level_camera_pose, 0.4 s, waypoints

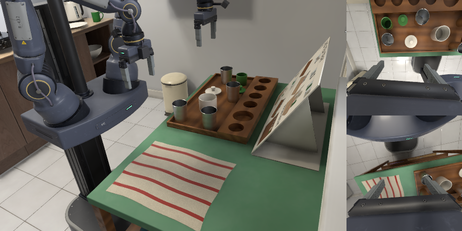R -148 353 858, 0 100 0, 59 0 81, 110. L 111 332 1170, 0 100 0, -59 0 -81, 110. Base. Camera 571, -5 51 86, 99 10 0
R463588464500600500559500581110 L528583543500600500441500419110 B500500500

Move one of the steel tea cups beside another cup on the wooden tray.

R463588465 L527583543 B528492518
